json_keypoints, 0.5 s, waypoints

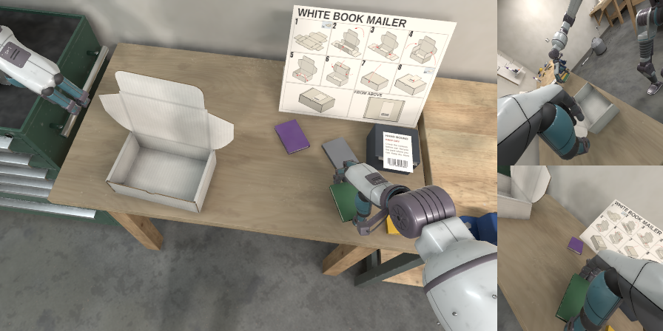R 651 -443 926, 2 2 -100, 93 38 3, 94, tips 21 -2 153, 30 112 155, 5 112 154. L 704 243 1110, 17 -4 -98, 25 97 1, 37, tips 22 -29 153, 30 -87 155, 5 -87 155. Base. Camera 302 -221 1698, 46 5 -89, 15 -99 2
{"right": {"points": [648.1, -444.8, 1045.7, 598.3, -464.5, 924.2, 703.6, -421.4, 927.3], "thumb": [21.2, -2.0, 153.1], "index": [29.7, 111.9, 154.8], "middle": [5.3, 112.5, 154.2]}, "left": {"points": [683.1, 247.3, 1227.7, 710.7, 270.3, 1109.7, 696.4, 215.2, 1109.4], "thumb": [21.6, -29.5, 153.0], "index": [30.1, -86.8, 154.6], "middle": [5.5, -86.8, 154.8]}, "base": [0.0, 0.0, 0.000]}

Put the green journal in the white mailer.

{"right": {"points": [630.3, -339.8, 1092.4, 592.1, -364.5, 970.8, 674.9, -310.2, 974.1], "thumb": [22.2, 29.4, 153.1], "index": [29.7, 95.0, 154.8], "middle": [6.4, 102.3, 153.3]}, "left": {"points": [682.1, 248.0, 1226.8, 709.6, 271.1, 1108.7, 695.3, 215.6, 1108.4], "thumb": [21.8, -29.2, 153.3], "index": [30.0, -87.1, 154.6], "middle": [5.5, -87.0, 154.9]}, "base": [-0.2, 0.0, 0.000]}
